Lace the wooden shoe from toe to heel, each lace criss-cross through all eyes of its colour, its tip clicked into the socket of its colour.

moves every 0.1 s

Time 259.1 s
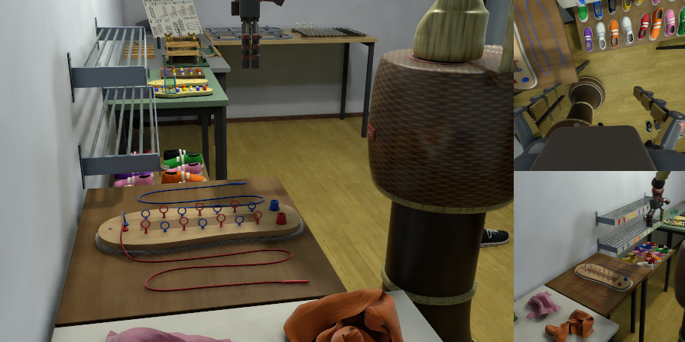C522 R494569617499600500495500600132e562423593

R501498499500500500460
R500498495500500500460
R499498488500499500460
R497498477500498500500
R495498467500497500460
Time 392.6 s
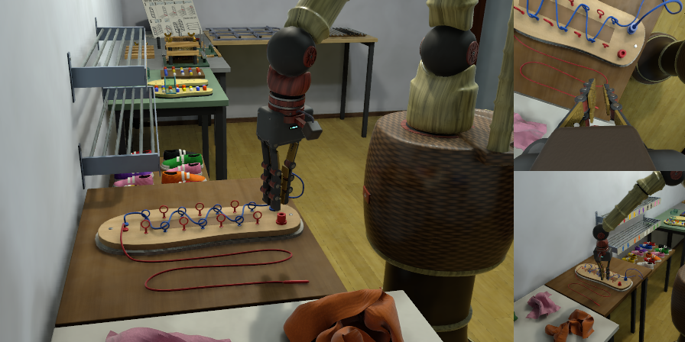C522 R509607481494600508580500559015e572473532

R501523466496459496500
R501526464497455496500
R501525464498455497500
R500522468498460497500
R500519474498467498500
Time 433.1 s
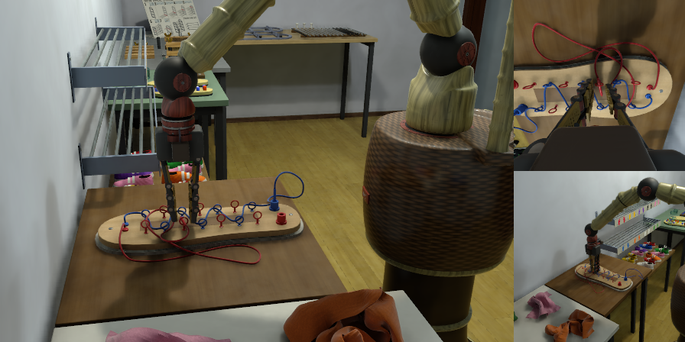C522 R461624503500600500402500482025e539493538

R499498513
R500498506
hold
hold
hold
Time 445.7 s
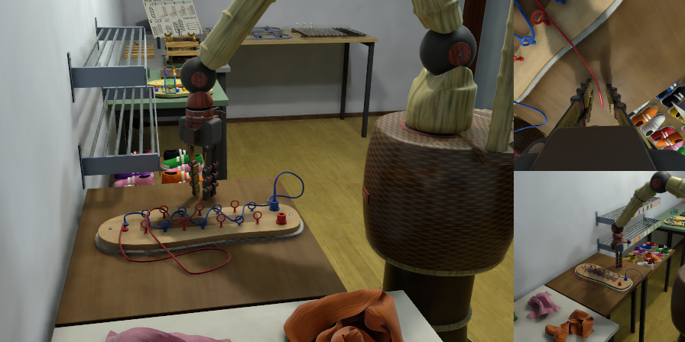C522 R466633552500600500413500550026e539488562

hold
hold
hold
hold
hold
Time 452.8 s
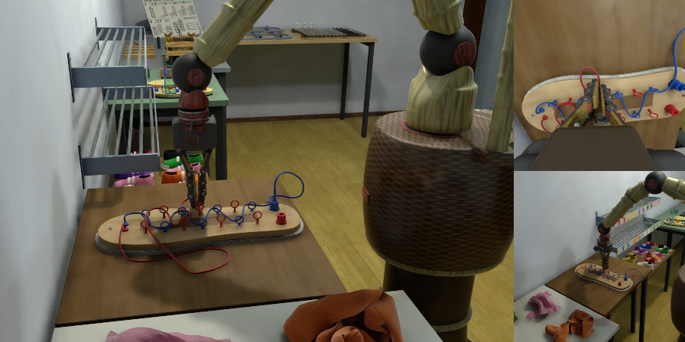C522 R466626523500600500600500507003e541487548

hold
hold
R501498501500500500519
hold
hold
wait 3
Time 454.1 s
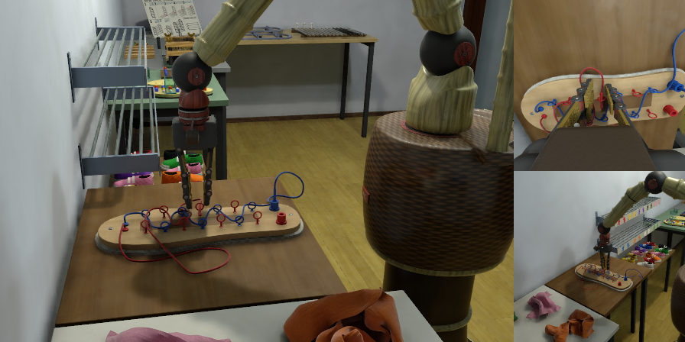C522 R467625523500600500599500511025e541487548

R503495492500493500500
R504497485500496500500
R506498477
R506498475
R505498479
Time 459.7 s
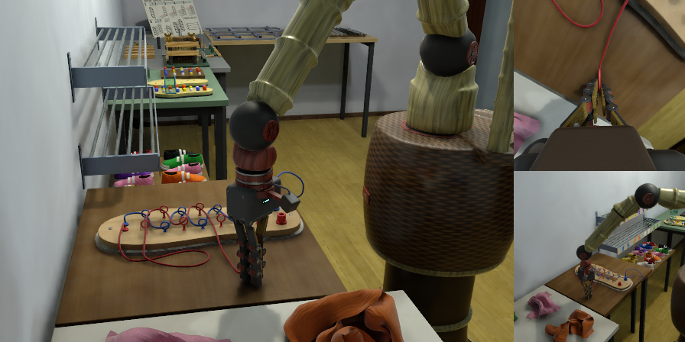C522 R498634459500600500567500575004e555496514

hold
hold
R501499502500500500520
hold
hold
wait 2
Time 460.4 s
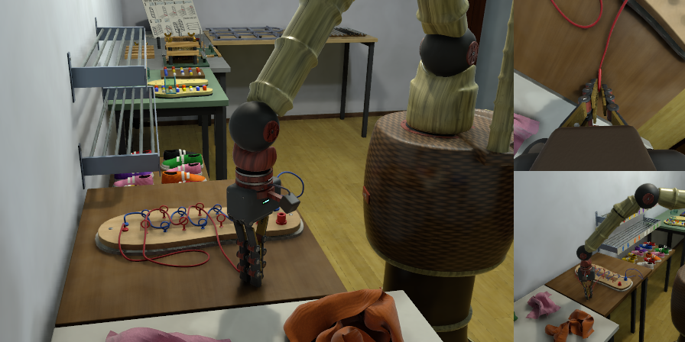C522 R498635460500600500567500574009e555496514

hold
hold
Re501507500
R500497501
R496495505
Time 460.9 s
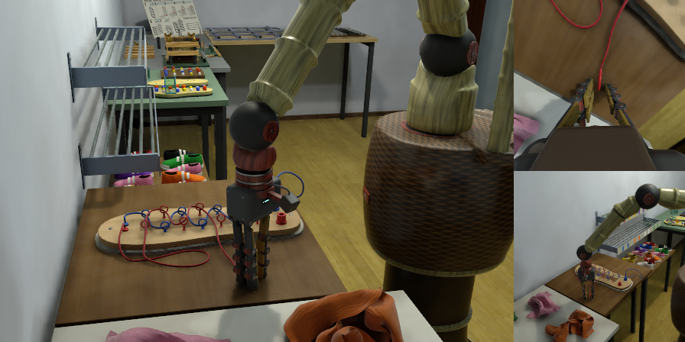C522 R498634460500600500567500574026e555496515

R490494509
R484495516
R480496520
R481498518
R486498513
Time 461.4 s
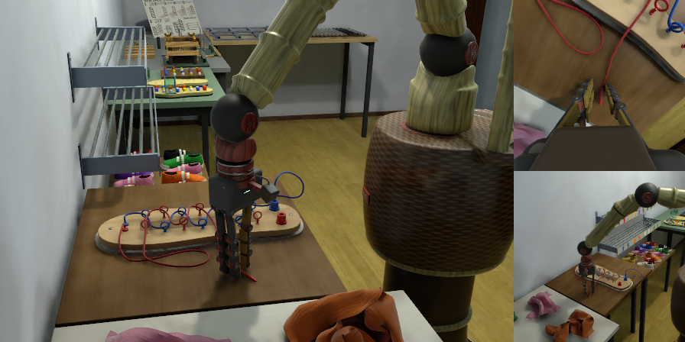C522 R489633467501600500567500574026e551496519

R494498507
hold
hold
hold
hold
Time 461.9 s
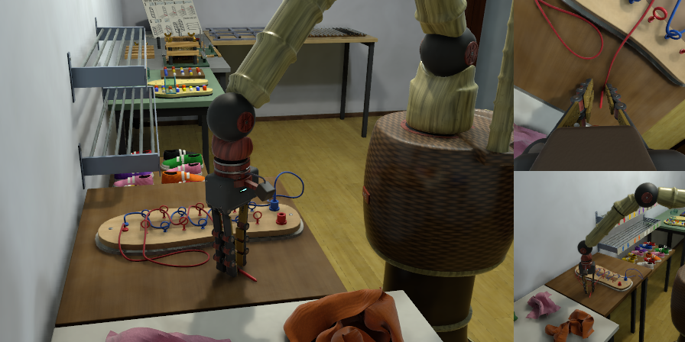C522 R488633468500600500567500574026e550496519

hold
hold
hold
hold
R502498502500504500500
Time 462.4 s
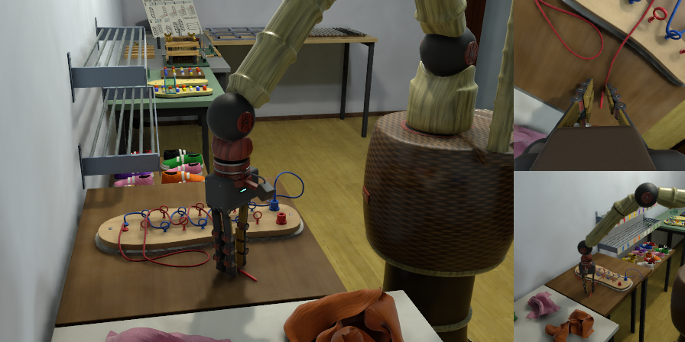C522 R488633468500600500567500574026e550496519

R503498504500508500500
R504499505500510501500
R503500505500509501500
R503503503500506500500
R501506502
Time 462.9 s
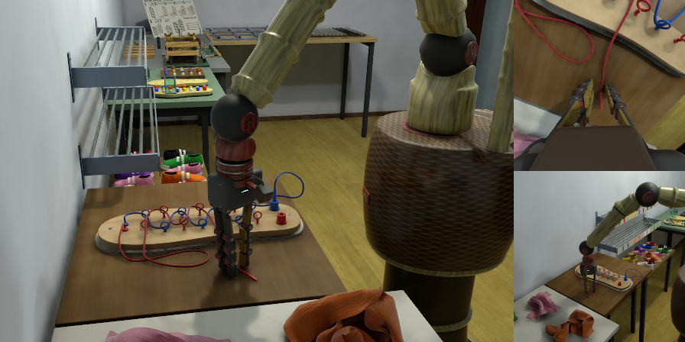C522 R489634470500600500576500565026e551495520

R501505501
hold
R502502502500500500500
hold
hold
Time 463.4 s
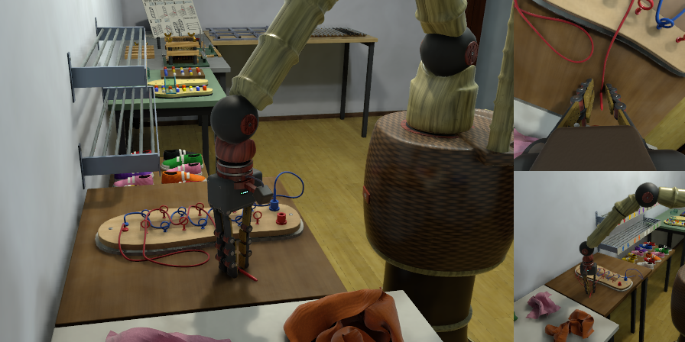C522 R489635469500600500576500564026e550496520

hold
hold
R502502502500500500490
R502502502500500500490
R502502502500500500490
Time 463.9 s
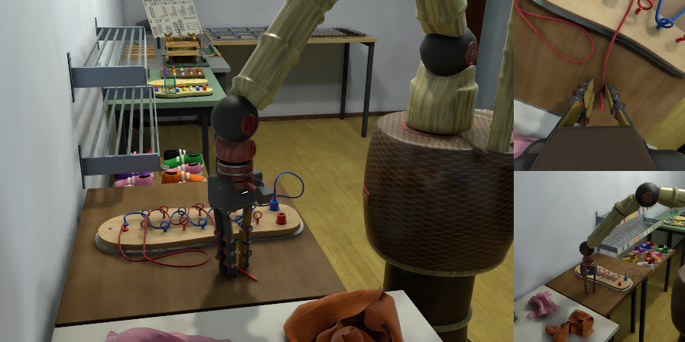C522 R489635470499600500576501564026e551496520

hold
hold
R501502502500500499490
R502501502500500499492
R502501502501500500487
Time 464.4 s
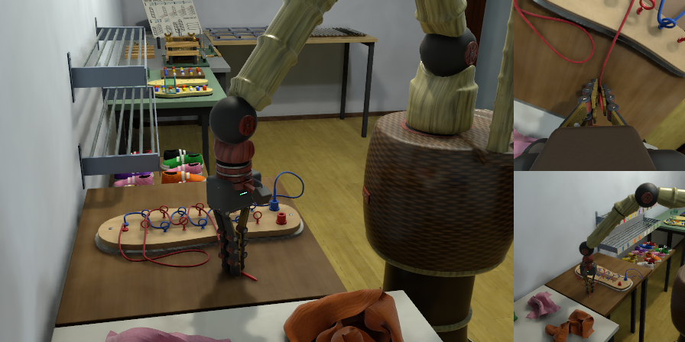C522 R489635469500600500577500564005e550496520

R503500502
R502500502500500500500
hold
hold
R501499501
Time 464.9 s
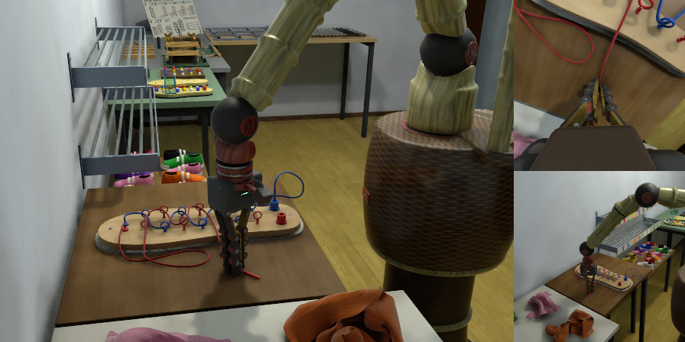C522 R489635470500600500577500564003e550496520

R501493501
R501486501500499500500
R501481501500496500500
R501482502500491500500
R500487504500482500500
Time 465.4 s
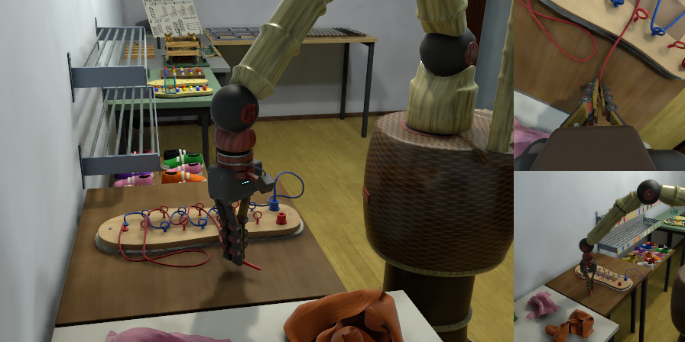C522 R489629470500600500571500571003e552493521

R499492505500472500500
R499495506500463499500
R499494505500457499500
R498493506500454500500
R499494507500453500500
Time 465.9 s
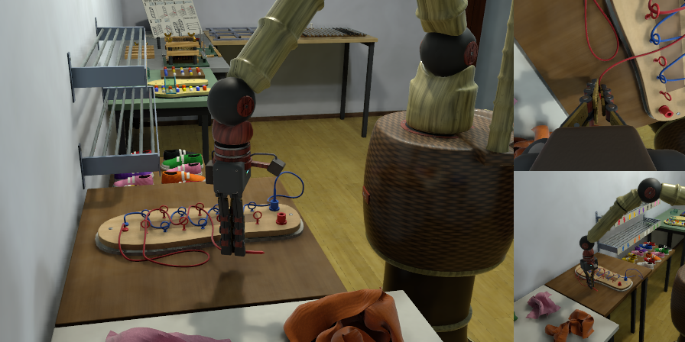C522 R488627472500600500510500599003e552491523

R499494507499454500500
R499494507499454500500
R498494507500453500500
R498495507500453500500
R498495508500453500500
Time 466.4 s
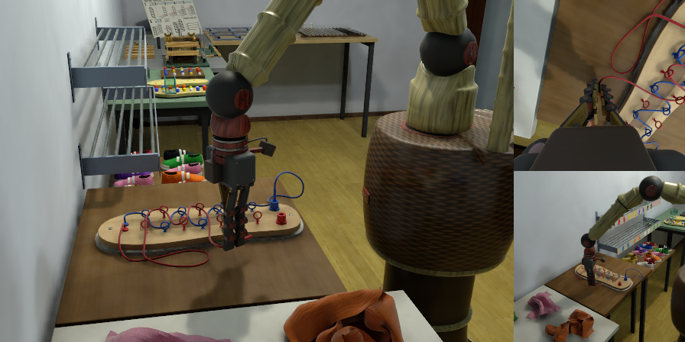C522 R487625475500600500435500576003e552489525

R498495510500454500500
R497496515500454500500
R495498519500455500500
R495499521500460500500
R496499519500467500500
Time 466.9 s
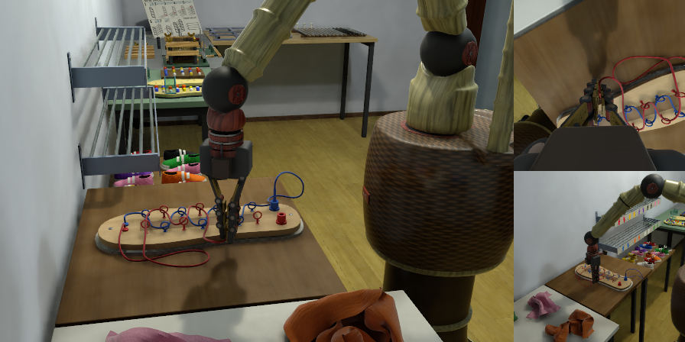C522 R485625483500600500401500512003e551488529

R497498514500476500500
R498498509500483500500
R500498505500491500500
hold
hold
hold
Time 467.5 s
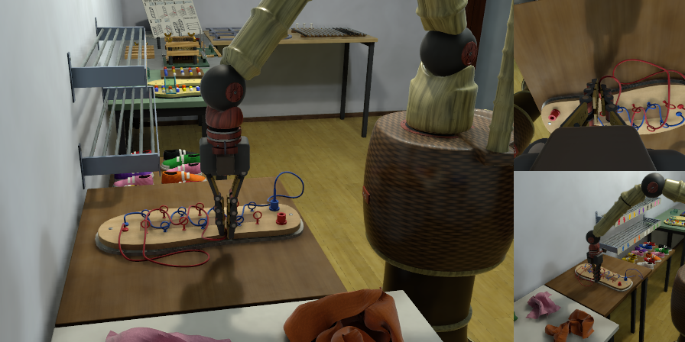C522 R484625487500600500400500491003e551487531

hold
hold
hold
hold
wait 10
R501498505
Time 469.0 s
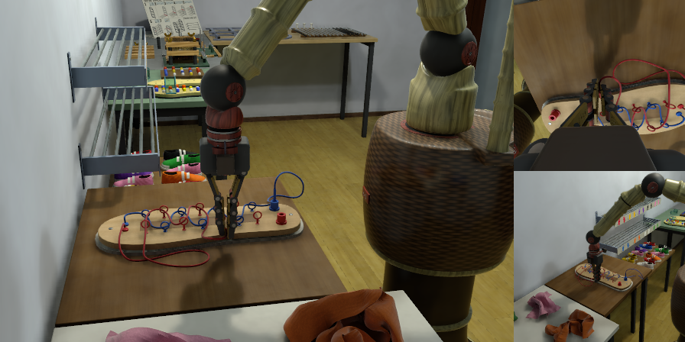C522 R484625487500600500400500491003e551487531

R502498509500501500500
R501499514
R498499516500501500500
R496499517
R496499516
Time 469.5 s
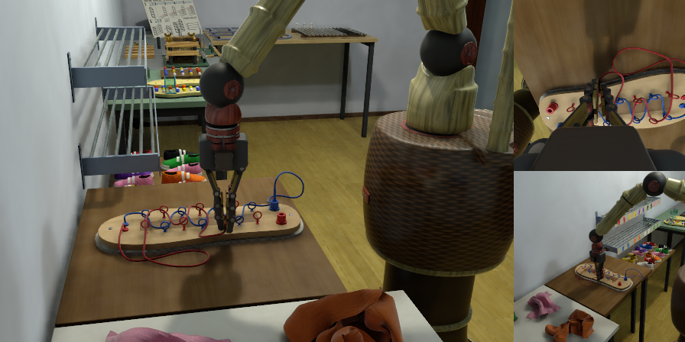C522 R483625493500600500400500493003e550486534

R497500514
R498499512
R499499508
Re500506502
hold
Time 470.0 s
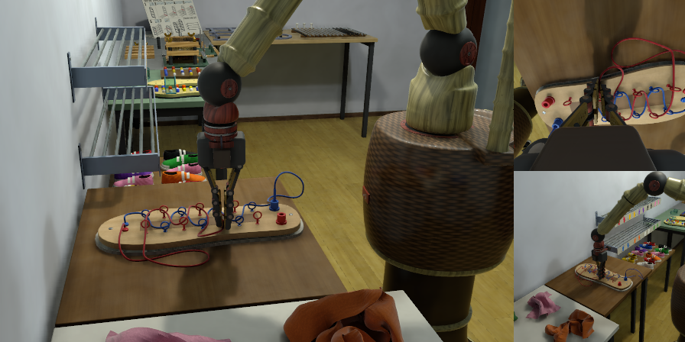C522 R482626497500600500400500493003e550486536

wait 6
R501498501500500500522
hold
hold
hold
hold
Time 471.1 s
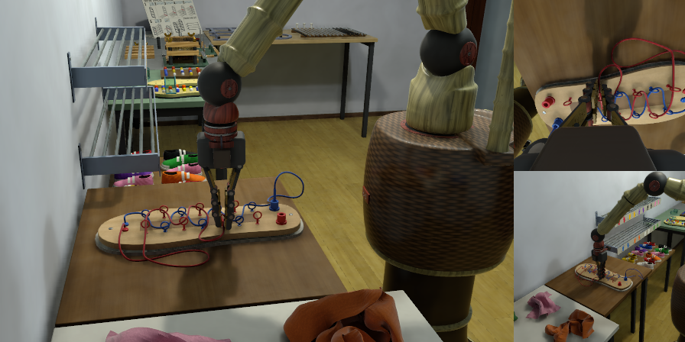C522 R482626497500600500400500493009e550486536

hold
hold
hold
R500497501499498500500
R500495502499494500500
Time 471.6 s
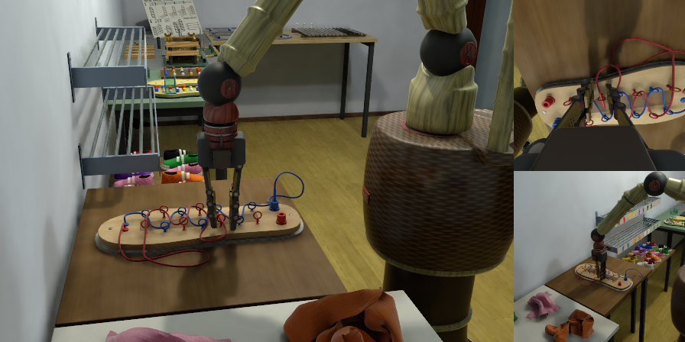C522 R482626497500600500400500492025e550486536

R499494505500492500500
R499494510500493500500
R498496516500496500500
R496497524
R496499527
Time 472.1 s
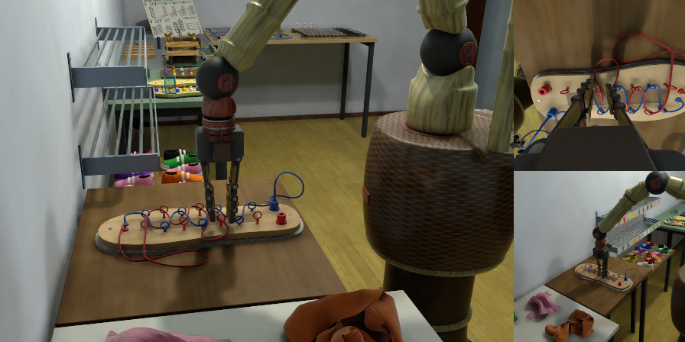C522 R481624503500600500402500483025e550484539

R497498524
R498498516
hold
hold
hold
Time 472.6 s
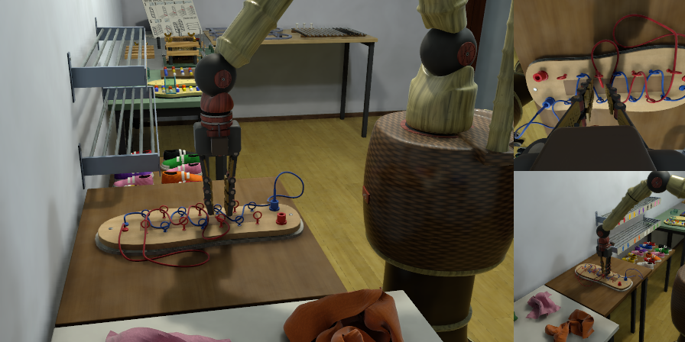C522 R479624509500600500402500483025e549484542

hold
hold
hold
hold
hold
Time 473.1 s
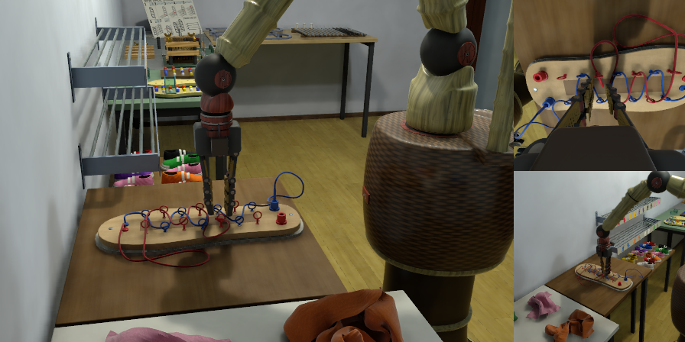C522 R479624509500600500402500483025e549484542

hold
R500499501500494500488
R499500500500487500500
R498501499500482500500
R497501499499481501500
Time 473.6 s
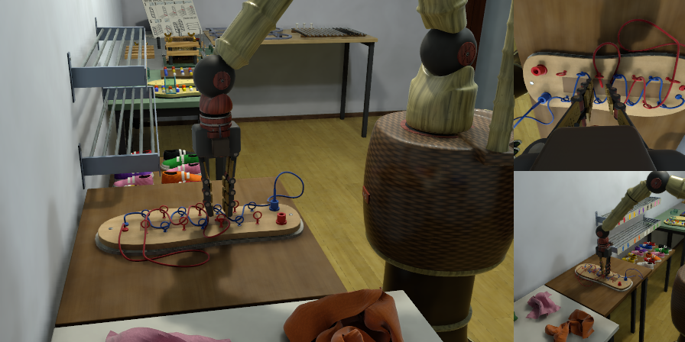C522 R479625509501600500405501469025e548484542

R498502500499485501500
R499504501500491500500
R500507501
R501508500500499500500
R502506501
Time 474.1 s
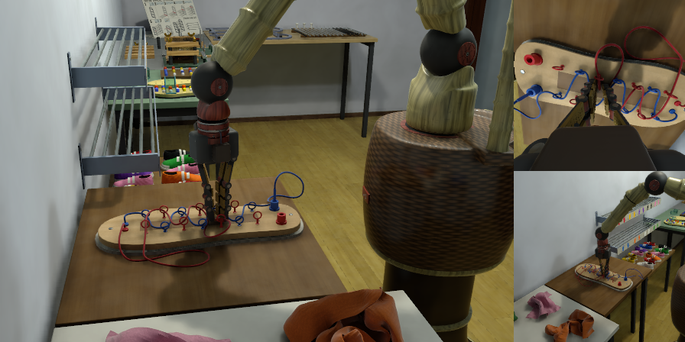C522 R478628509500600500411501455013e547487541

hold
hold
hold
hold
hold
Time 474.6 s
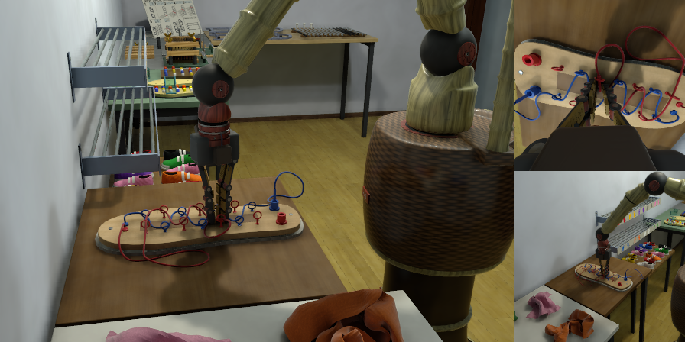C522 R478629509500600500411500455013e547487541

R501499501500500500487
hold
hold
hold
hold
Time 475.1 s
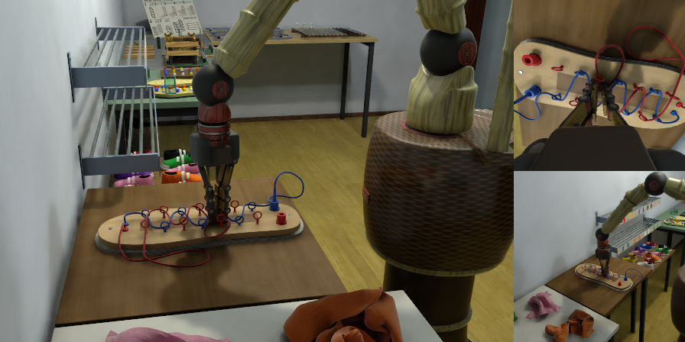C522 R478629509500600500411500455006e547487541

hold
hold
hold
R500495502500502500500
R500490505500505500500
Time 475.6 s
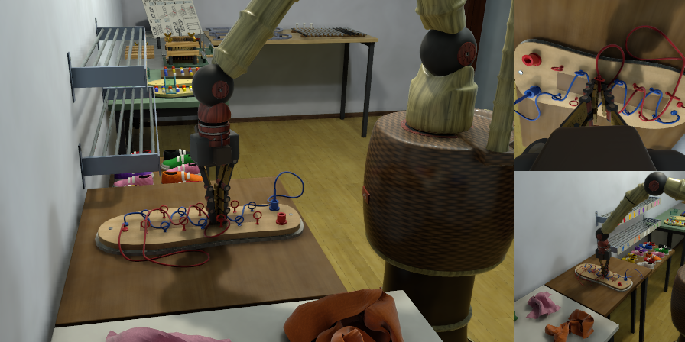C522 R478629509500600500411500455005e547487541

R500483507500509500500
R501479509500512500500
R501479511499512500500
R502483513499510500500
R504490519500509500500
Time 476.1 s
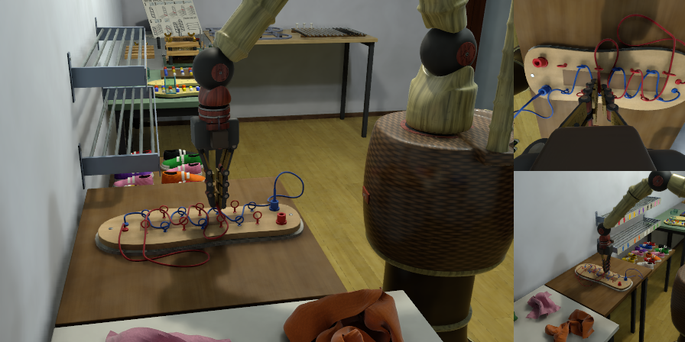C522 R478621513500600500404500472006e550482545

R506495527500511500500
R507498534500513500500
R508500537500513500500
R505505537501512500500
R501512539501512500500
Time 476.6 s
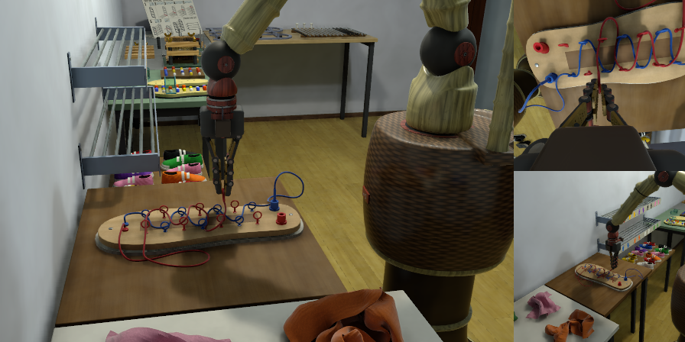C522 R481621529499600499400499492005e552478553

R500517541501513499500
R499516543500513500500
R501512542500513500500
R504507539500511501500
R506505536501510501500
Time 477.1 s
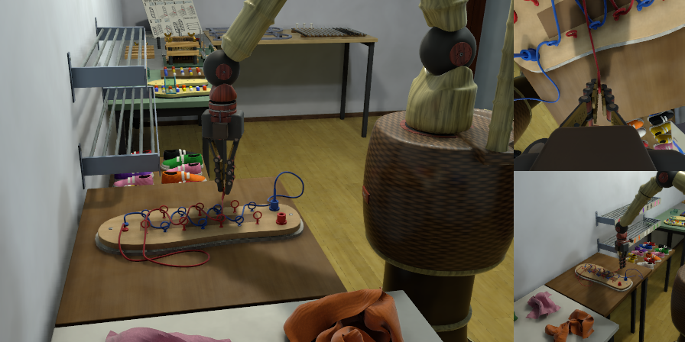C522 R481629549500600499401500514005e549480562

R506504535501510500500
R504504534501510500500
R504504534501510500500
R505504530501509500500
R504503522501507500500
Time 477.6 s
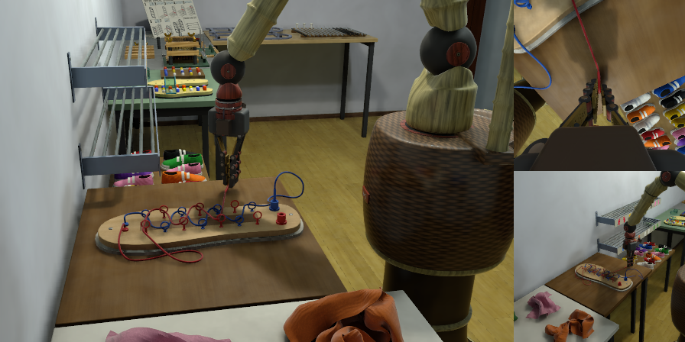C522 R483631565500600499405500530005e549480570

R503504512501504500500
R501506502
R501506497
hold
R501501499
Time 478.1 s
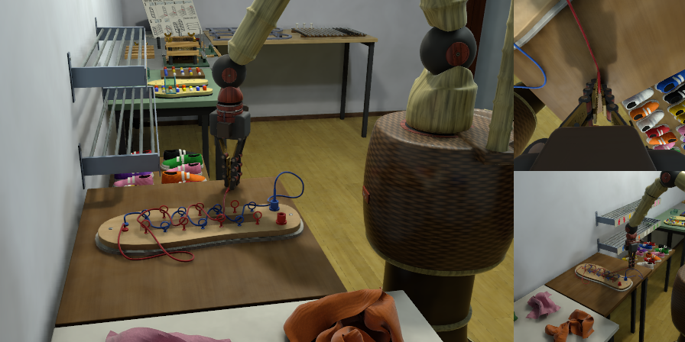C522 R483634567500600500406500534005e547482570

hold
hold
R501500500500500500520
hold
hold
hold
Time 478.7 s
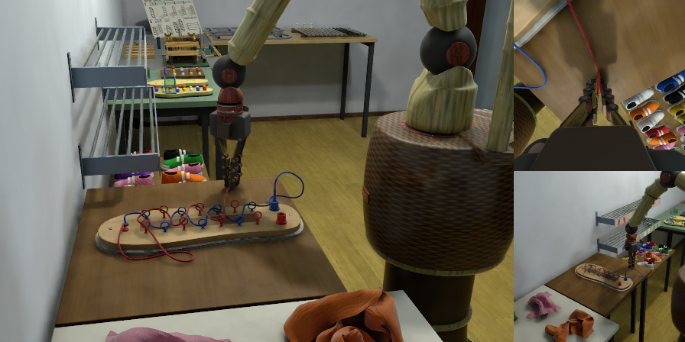C522 R483634567500600500406500534006e547482570

hold
hold
hold
hold
R500497498
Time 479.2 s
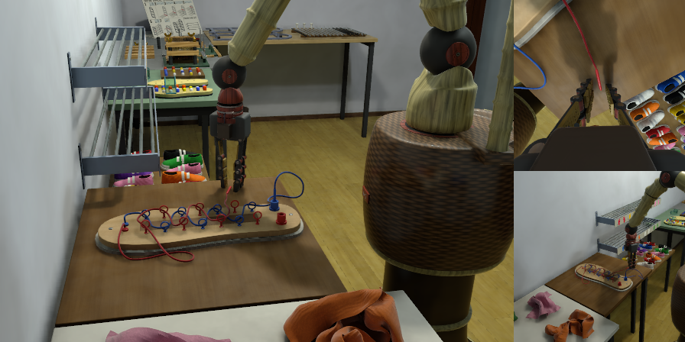C522 R483635567500600500406500534026e547482570

R498494493
R495494485
R492496477
R493499475
R493498479
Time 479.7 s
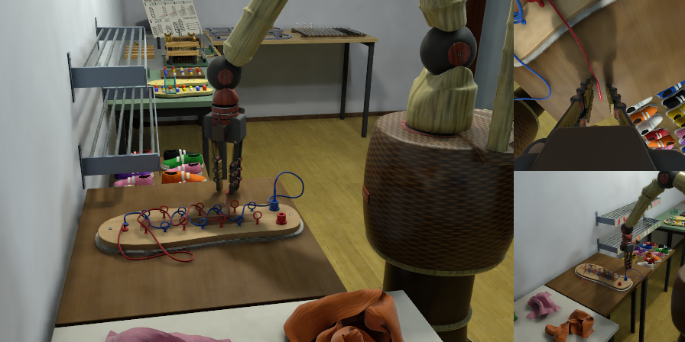C522 R480633559500600501406500534026e546483566

R496498488
R499498496
hold
hold
hold
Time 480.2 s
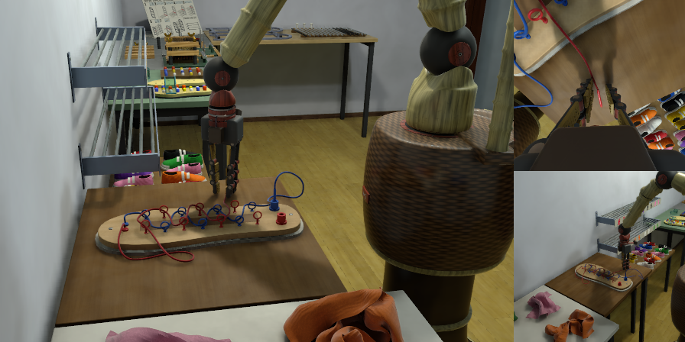C522 R479633556500600500406500534026e546483564

hold
hold
hold
hold
R502498499500496500500
